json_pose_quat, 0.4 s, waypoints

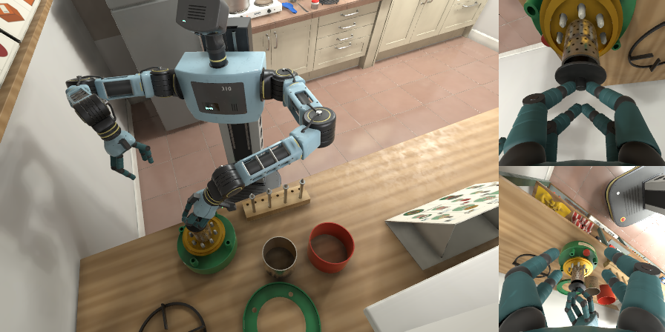R 436 -210 1024, 10 21 -97, -91 42 0, 61, tips 18 -38 131, 19 39 131, -19 38 131, -19 -38 131. L 560 -10 948, 16 -63 -76, 97 24 0, 11, tips 18 12 132, 19 -15 131, -19 -6 131, -19 6 130. Base. Camera 886 290 1650, -60 -17 -78, -16 98 -9
{"right": {"position": [0.436, -0.210, 1.024], "rotation": [0.099, -0.536, 0.836, 0.062], "gripper": 0.061, "thumb": [0.018, -0.038, 0.131], "index": [0.019, 0.039, 0.131], "middle": [-0.019, 0.038, 0.131], "ring": [-0.019, -0.038, 0.131]}, "left": {"position": [0.560, -0.010, 0.948], "rotation": [0.271, 0.580, 0.738, -0.211], "gripper": 0.011, "thumb": [0.018, 0.012, 0.132], "index": [0.019, -0.015, 0.131], "middle": [-0.019, -0.006, 0.131], "ring": [-0.019, 0.006, 0.130]}, "base": [0.000, 0.000, 0.000]}

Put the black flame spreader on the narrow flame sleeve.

{"right": {"thumb": [0.019, -0.039, 0.131], "index": [0.019, 0.038, 0.131], "middle": [-0.019, 0.039, 0.131], "ring": [-0.019, -0.039, 0.131]}, "left": {"position": [0.560, -0.009, 0.933], "gripper": 0.000, "thumb": [0.018, 0.007, 0.130], "index": [0.019, -0.007, 0.128], "middle": [-0.019, -0.001, 0.128], "ring": [-0.019, 0.001, 0.128]}}
